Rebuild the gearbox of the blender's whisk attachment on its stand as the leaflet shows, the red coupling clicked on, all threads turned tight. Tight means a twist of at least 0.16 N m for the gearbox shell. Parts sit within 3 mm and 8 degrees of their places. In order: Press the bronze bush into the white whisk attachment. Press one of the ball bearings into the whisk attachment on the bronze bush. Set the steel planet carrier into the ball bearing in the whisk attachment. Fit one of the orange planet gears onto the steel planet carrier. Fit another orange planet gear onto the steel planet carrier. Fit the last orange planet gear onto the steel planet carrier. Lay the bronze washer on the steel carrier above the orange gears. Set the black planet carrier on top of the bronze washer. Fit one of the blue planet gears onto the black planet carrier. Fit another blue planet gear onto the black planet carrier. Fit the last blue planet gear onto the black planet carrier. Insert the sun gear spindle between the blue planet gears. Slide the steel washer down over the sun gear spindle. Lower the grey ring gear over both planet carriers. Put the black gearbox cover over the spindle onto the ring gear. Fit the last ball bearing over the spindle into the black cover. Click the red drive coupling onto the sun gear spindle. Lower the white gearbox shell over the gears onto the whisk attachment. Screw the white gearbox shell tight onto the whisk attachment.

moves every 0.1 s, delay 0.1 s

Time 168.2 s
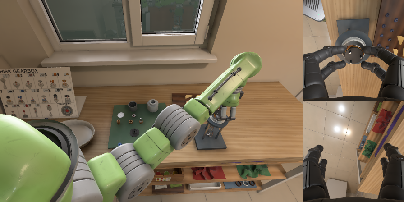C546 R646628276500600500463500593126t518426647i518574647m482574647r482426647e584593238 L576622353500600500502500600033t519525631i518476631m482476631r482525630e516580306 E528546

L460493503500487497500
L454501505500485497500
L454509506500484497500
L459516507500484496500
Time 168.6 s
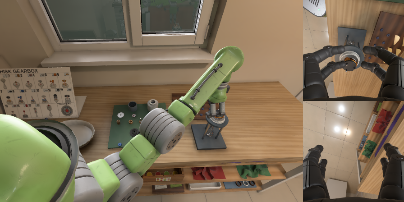C546 R646628276500600500463500593126t518426647i518574647m482574647r482426647e585593238 L560621355505600502482499598033t519525631i518476631m482476631r482525630e502585303 E528546

L463521508501483496500
L466524509501483497500
Re501499501 L467526510501483497500e480527495
L469527510501484497500
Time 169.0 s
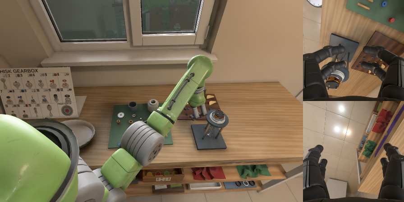C546 R647628276500600500463500593126t518426647i518574647m482574647r482426647e585593238 L547629359510599505461500592033t519525631i518476631m482476631r482525630e493593300 E528546

L471528511502484497500
L473527512503483497500
L473528513503483497500
L474528515503483497500
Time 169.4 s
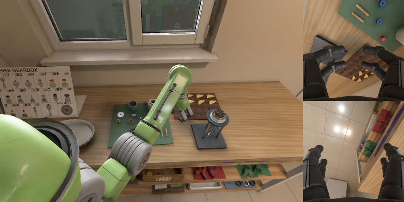C546 R647627276500600500463500593126t518426647i518574647m482574647r482426647e585591238 L534640364513599510439500579033t519525631i518476631m482476631r482525630e485603297 E528546

L475529515503484498500
L476529516503484498500
L476528517503484498500
L478527516503487498500
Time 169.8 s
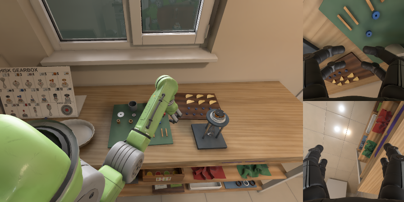C546 R647627276500600500463500593126t518426647i518574647m482574647r482426647e585591238 L524653372514598517421500561033t519525631i518476631m482476631r482525630e480612295 E528546

L482525514503491499500
L489521509
L494515504
L497507501
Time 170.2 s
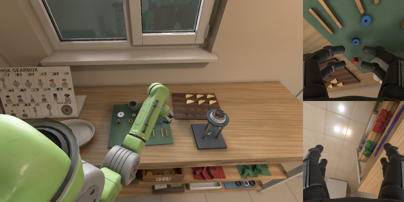C546 R647627276500600500463500593126t518426647i518574647m482574647r482426647e585591238 L516664378512597522413500549033t519525631i518476631m482476631r482525630e477617295 E528546

hold
L500499499
hold
hold
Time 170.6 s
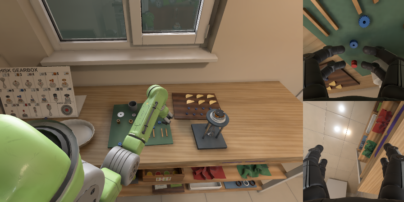C546 R647627276500600500463500593126t518426647i518574647m482574647r482426647e585591238 L516666378512597523413500549033t519525631i518476631m482476631r482525630e477618295 E528546

hold
hold
L500500500
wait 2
L499499499
hold
L499501499t499499500i500501499m500501499
